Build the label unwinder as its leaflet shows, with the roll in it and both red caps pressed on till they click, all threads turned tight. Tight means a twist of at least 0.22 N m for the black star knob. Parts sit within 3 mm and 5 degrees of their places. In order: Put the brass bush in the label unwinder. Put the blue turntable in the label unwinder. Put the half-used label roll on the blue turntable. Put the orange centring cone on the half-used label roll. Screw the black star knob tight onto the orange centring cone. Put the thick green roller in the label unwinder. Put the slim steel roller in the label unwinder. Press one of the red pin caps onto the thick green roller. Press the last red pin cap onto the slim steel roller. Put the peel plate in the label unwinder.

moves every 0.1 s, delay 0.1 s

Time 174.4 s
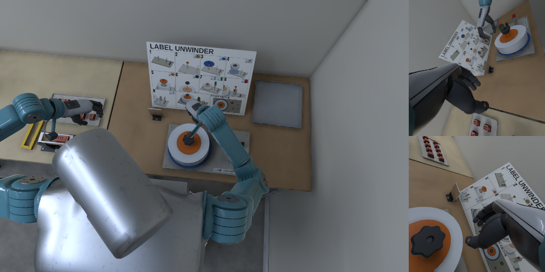C571 R485734355500600499459501591032t515523624i521570626m504571625e533726291 L396717345499600501419500441043t515482624i521424626m504425626e320671287

R449500525500519500500t500503500i500496500m500495500e462488535
R448500523501520500500m500499500e467481536
R447502518501520500500t500507498i500493498m500496499e462481531
R447505513501519500500t500502500i500498500m500499500e456482523
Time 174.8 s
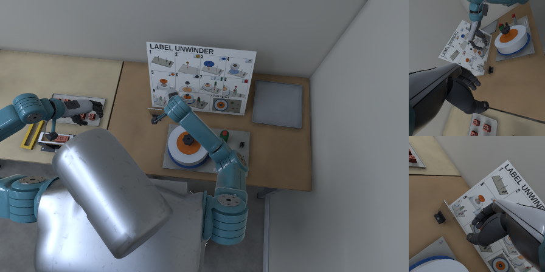C571 R466734365500600499482501598023t515528625i521565626m504566625e522721303 L396717345499600500419500441043t515482624i521424626m504425626e320671287

R456512507501517500500t500507498i500496499m500498499e464485515
R468518503501514501500t500498501i500503501m500500501e477488510
R483517500500509501500e490493506
R495511500e499497504
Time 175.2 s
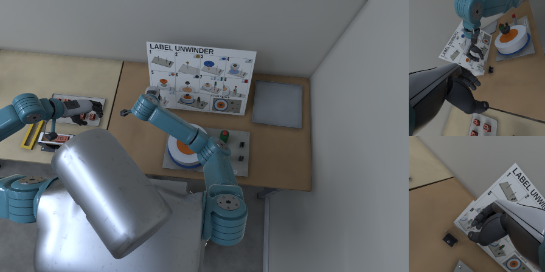C571 R447739369500600500507500600015t515533623i521561625m504564625e507714311 L396717345500600501419500441043t515482624i521424626m504425626e320671287

R499506500e504498503
R500503500e504497503
Re503497502
hold
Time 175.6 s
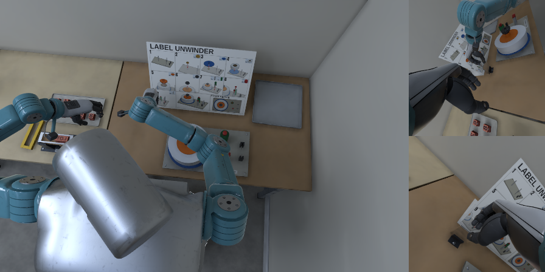C571 R446742369500600500510500599019t515530625i521564625m504564626e507712313 L396717345500600501419500441043t515482624i521424626m504425626e320671287

hold
R501505500500501500500
R501510500e503499501
R501516500500501500500e506498503
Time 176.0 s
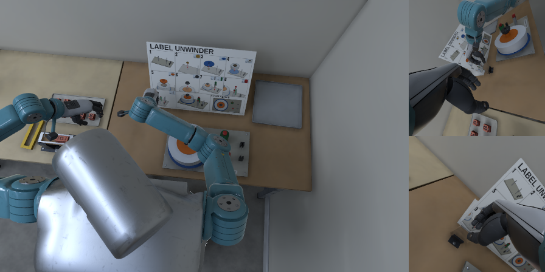C571 R446743369500600500511500599019t515530625i521564625m504564626e508712313 L396717345500600501419500441043t515482624i521424626m504425626e320671287

R501518501e505500500
R500515500e502503498
R500508500
hold
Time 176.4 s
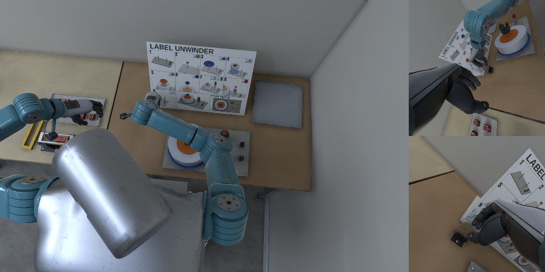C571 R446749369500600500512500599019t515530625i521564625m504564626e509713312 L396717345500600501419500441043t515482624i521424626m504425626e320671287

R500501500
hold
hold
Rt500503500i500497500m500496500
Rt500506500i500495500m500494500
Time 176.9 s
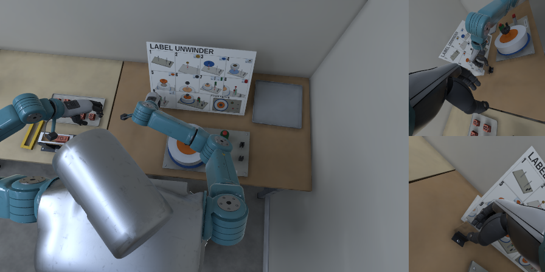C571 R446750369500600500512500599019t515530625i521564625m504564626e509713312 L396717345500600501419500441043t515482624i521424626m504425626e320671287

Ri500495500m500494500
Rt500505500i500494500m500494499
Rt500505500i500494500m500494500
Rt500505500i500494500m500494500
